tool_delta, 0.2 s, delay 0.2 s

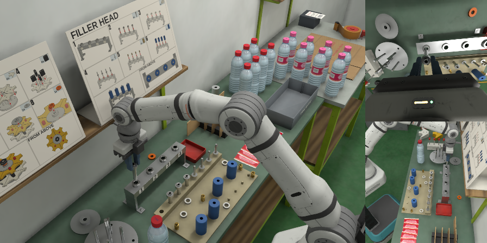R -175 883 869, 0 100 0, 60 0 80, 24. Base. Camera 1084, -1 63 78, 100 1 0

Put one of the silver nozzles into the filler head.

R501501519500500499476 B500500500
